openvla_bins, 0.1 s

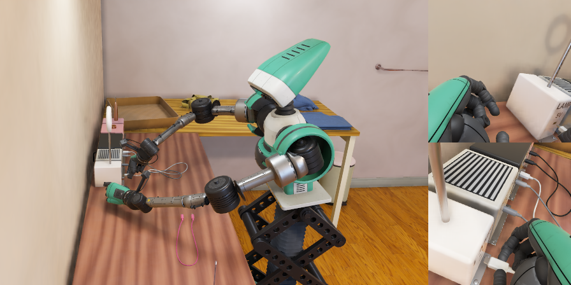R -373 150 1822, -43 87 24, -19 -34 92, 2, tips 15 35 106, 18 58 108, 7 44 64, -10 43 57, -22 42 51. L -385 182 1688, -18 6 98, 94 30 15, 12, tips 17 -28 107, 18 -66 108, 6 -43 74, -10 -41 66, -22 -39 59. Base. Camera 893, 7 -92 -38

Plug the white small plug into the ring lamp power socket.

126 128 128 128 128 128 0 128 128 128 128 128 128 128 128 128 128 128 128 128 128 128 128 128 128 128 128 128 32 128 128 128 128 128 128 128 128 128 128 128 128 128 128 128 128 128 128
